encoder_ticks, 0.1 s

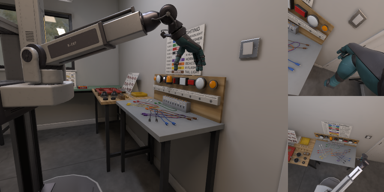R joints 26 105 140 16 -71 -26, 701 -244 1094, 0 0 -100, 100 0 0, 91, tips 15 -10 122, 19 103 119, 4 87 123, -13 93 122, -28 96 101. Torso joints 634. Base. Camera 365 -831 1074, 23 96 -17, 97 -23 2
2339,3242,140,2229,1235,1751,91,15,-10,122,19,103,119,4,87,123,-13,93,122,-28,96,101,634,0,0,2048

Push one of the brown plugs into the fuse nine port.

2340,3242,141,2229,1235,1751,66,15,-10,122,16,103,119,6,37,89,-10,33,86,-19,36,83,634,0,0,2048
